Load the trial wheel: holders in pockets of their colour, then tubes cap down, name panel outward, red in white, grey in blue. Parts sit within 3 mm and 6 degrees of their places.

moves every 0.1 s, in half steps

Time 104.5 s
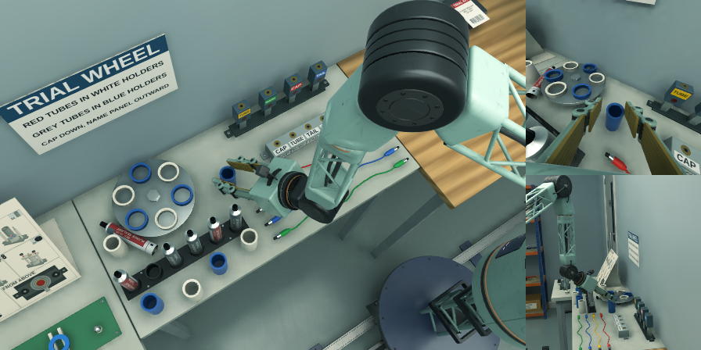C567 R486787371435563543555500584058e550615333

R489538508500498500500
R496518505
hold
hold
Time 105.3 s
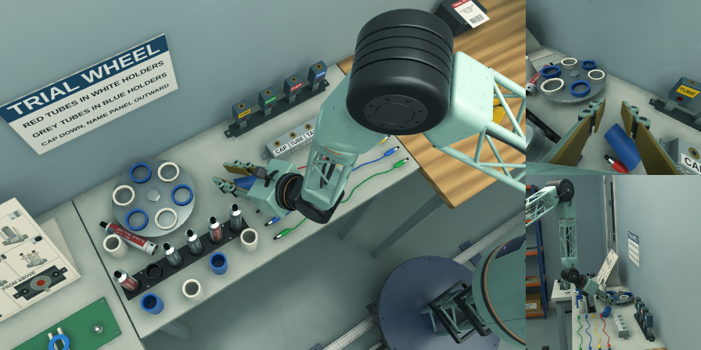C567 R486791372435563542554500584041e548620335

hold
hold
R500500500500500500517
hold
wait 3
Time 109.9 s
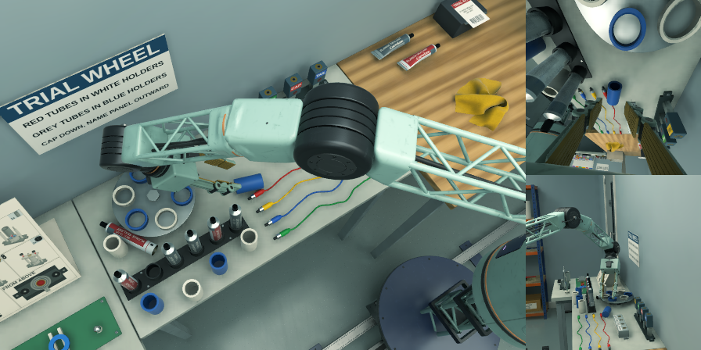C567 R487781368562577516475500597057e535657334

hold
hold
R499502497
hold
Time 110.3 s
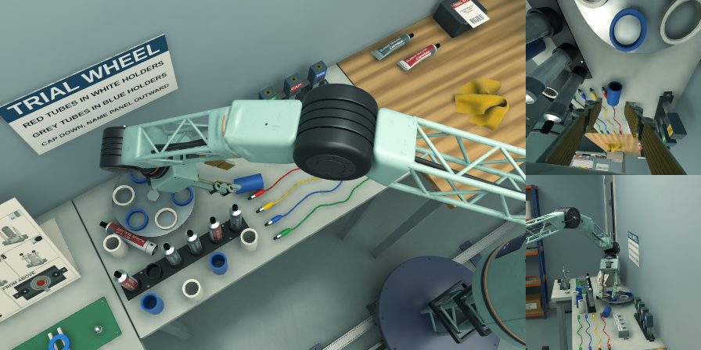C567 R487782368562577516475500597057e534657334

hold
hold
R504512502
R507528503501500498500
R511552505
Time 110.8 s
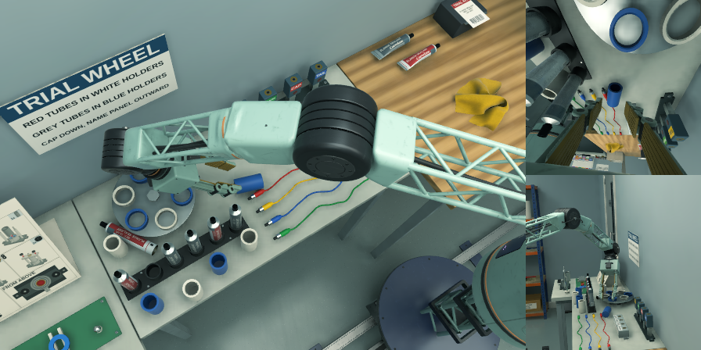C567 R488784368562577517475500597057e534659334

R514568507
R517568506
R515558505
R510542502
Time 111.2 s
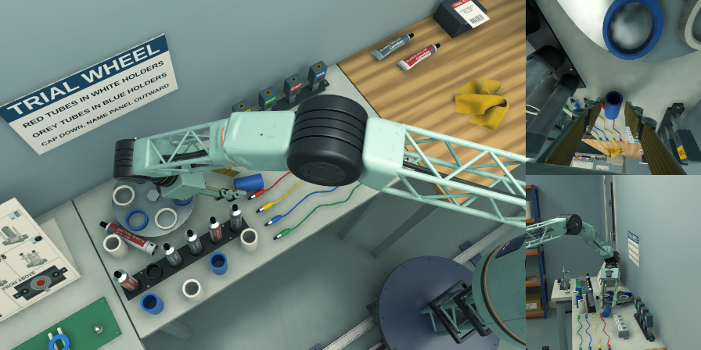C567 R491797369563576517475500597058e533667335

R506528501
R504514502
hold
hold
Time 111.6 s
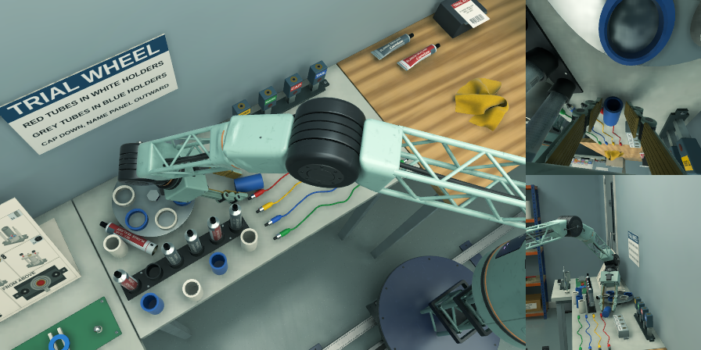C567 R491801369563576517475500597058e533669335

R500500500499500502484
hold
hold
hold
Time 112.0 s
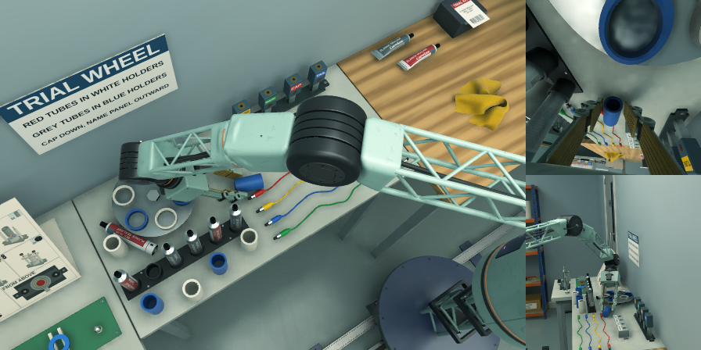C567 R491801369562577517475500597047e533668335

hold
R500500500500500500496
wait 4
R500482500
R500462500
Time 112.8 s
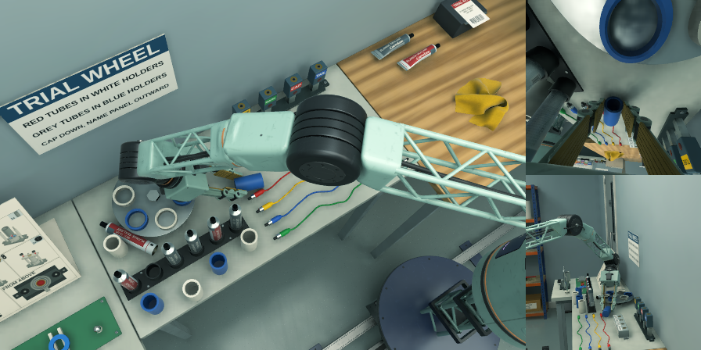C567 R491799369562576517475500597043e533667335

R494446499513502502500
R482442500530506507500
R454440503553512519500
R425436504570514531500
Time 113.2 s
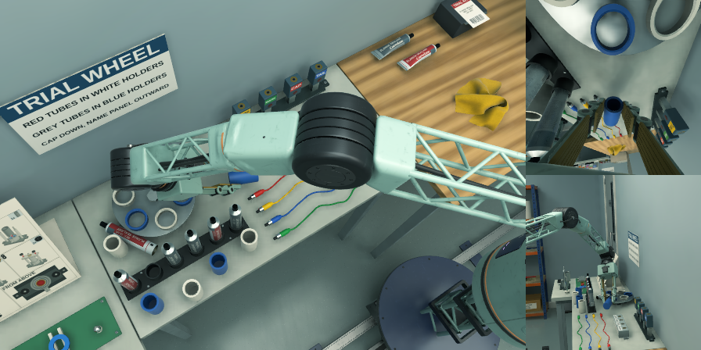C567 R486787370557576531483474595043e534657330

R407442505573516541500
R400452506571514551500
R397458507559512561500
R398464505551508566500
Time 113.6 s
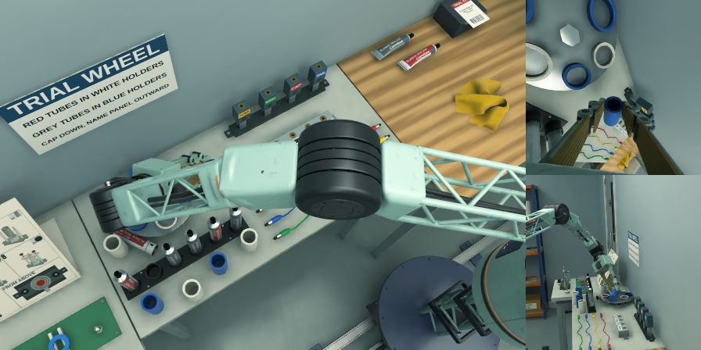C567 R466778372535572560511433574043e533651315

R403468505540506570500
R408474503530504572500
R416478504518504570500
R420482504510502569500
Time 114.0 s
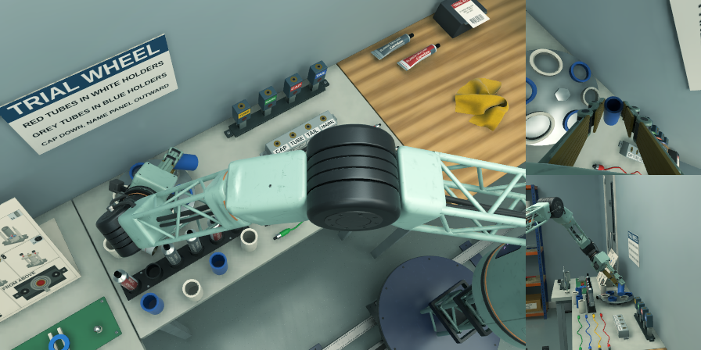C567 R448773373505569573547434559043e535642308

R424486502504502566500
R429488500498502565500
R436494500491502560500
R444498502486500558500
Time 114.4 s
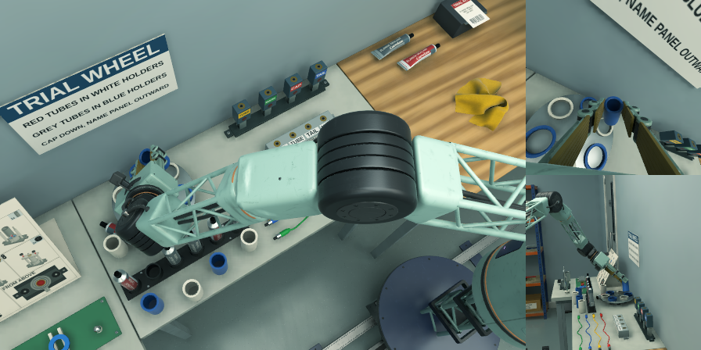C567 R434771374478566572572461557043e538634308

R451502501484500552500
R461508499481500549500
R469514501480498542500
R479520501483498532500
